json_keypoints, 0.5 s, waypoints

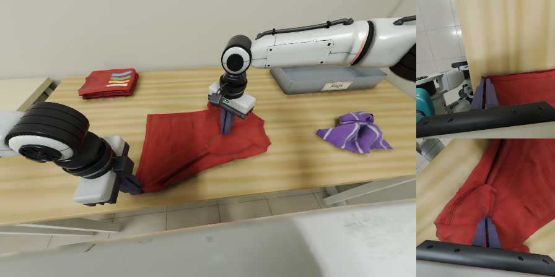R 457 -110 26, 0 0 -100, 75 67 0, 5. L 282 179 23, 0 0 -100, 100 0 0, 5. Base. Head -7 54. Camera 142 -9 429, 58 -7 -81, -12 -99 0
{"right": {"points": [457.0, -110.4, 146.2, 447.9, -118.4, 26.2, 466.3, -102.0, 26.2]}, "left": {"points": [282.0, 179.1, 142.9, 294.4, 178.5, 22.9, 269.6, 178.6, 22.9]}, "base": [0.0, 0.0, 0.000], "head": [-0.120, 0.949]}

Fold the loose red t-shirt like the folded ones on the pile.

{"right": {"points": [452.3, -114.7, 167.2, 443.5, -122.3, 47.2, 461.4, -106.4, 47.3]}, "left": {"points": [281.9, 179.1, 143.0, 295.1, 178.6, 23.0, 268.6, 178.6, 23.0]}, "base": [-0.1, 0.0, 0.000], "head": [-0.117, 0.948]}
